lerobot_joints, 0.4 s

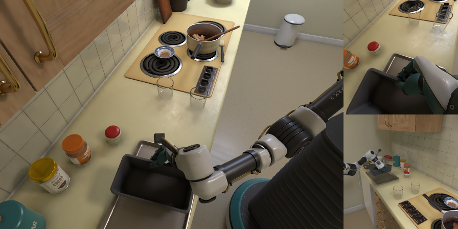R joints 50 -5 48 -40 -87 144, 662 -310 117, 64 -15 -75, -54 -79 -30, 0, tips 15 38 124, 21 49 125, 4 52 125, -12 53 120, -28 50 110. Torso joints 450. Camera 737 -9 752, -27 -56 -78, -90 43 0
{"j1.pos": 49.7, "j2.pos": -4.5, "j3.pos": 48.4, "j4.pos": -40.3, "j5.pos": -87.3, "j6.pos": 143.5, "grip.pos": 0, "thumb_x.pos": 14.8, "thumb_y.pos": 37.6, "thumb_z.pos": 124.2, "index_x.pos": 21.4, "index_y.pos": 49.4, "index_z.pos": 125.4, "middle_x.pos": 4.3, "middle_y.pos": 52.0, "middle_z.pos": 124.9, "ring_x.pos": -11.6, "ring_y.pos": 53.4, "ring_z.pos": 119.9, "little_x.pos": -28.0, "little_y.pos": 50.3, "little_z.pos": 109.7, "t1.pos": 450.3}

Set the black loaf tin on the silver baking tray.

{"j1.pos": 48.9, "j2.pos": -4.4, "j3.pos": 46.5, "j4.pos": -39.9, "j5.pos": -85.1, "j6.pos": 145.2, "grip.pos": 0, "thumb_x.pos": 22.3, "thumb_y.pos": 76.2, "thumb_z.pos": 102.0, "index_x.pos": 18.4, "index_y.pos": 28.8, "index_z.pos": 115.4, "middle_x.pos": 4.8, "middle_y.pos": 42.8, "middle_z.pos": 120.3, "ring_x.pos": -11.5, "ring_y.pos": 52.6, "ring_z.pos": 119.6, "little_x.pos": -27.7, "little_y.pos": 48.0, "little_z.pos": 108.8, "t1.pos": 450.4}
